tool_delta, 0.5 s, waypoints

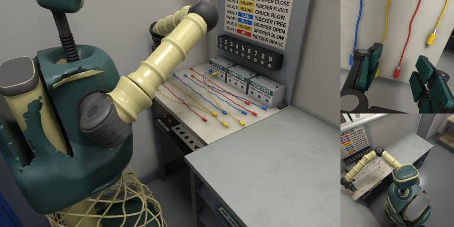R -99 620 1390, 1 100 1, -89 1 -45, 57. Base. Camera 1585, -5 56 83, 100 9 0

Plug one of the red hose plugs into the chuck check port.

R485514514499500499500 B500500500
